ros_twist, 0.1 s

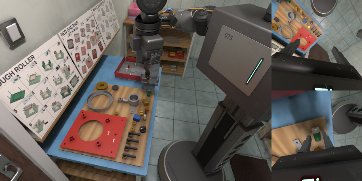R 276 -372 44, 0 0 -100, -86 52 0, 39. L 455 -47 487, 0 0 -100, 0 100 0, 110. Base. Camera 621 331 779, -24 -69 -69, -94 33 0

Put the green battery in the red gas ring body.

right_twist: {linear: {x: 0.002, y: 0.001, z: -0.045}, angular: {x: 0.00, y: 0.00, z: 0.00}}
right_gripper: {position: 0.039}
left_twist: {linear: {x: 0.000, y: 0.000, z: 0.000}, angular: {x: 0.00, y: 0.00, z: 0.00}}
left_gripper: {position: 0.110}
cmd_vel: {linear: {x: 0.000, y: 0.000}, angular: {z: 0.00}}
